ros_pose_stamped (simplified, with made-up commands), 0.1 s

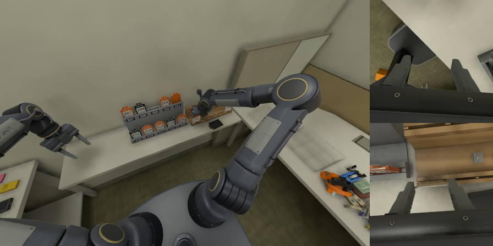R 506 -311 98, 40 1 -92, 1 -100 0, 53. L 472 314 161, -21 -23 -95, 74 -67 0, 65. Base. Camera 43 -29 685, 58 -24 -78, -39 -92 0
right_pose: {position: {x: 0.5063, y: -0.3115, z: 0.0982}, orientation: {x: -0.979, y: -0.004, z: -0.202, w: 0.002}}
right_gripper: {position: 0.0533}
left_pose: {position: {x: 0.4719, y: 0.3143, z: 0.1606}, orientation: {x: 0.902, y: 0.402, z: -0.144, w: 0.064}}
left_gripper: {position: 0.0646}
base: {forward: 0.0000, left: 0.0000, turn_left: 0.000}

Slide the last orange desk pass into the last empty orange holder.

right_pose: {position: {x: 0.5051, y: -0.3117, z: 0.1164}, orientation: {x: -0.979, y: -0.004, z: -0.202, w: 0.002}}
right_gripper: {position: 0.0473}
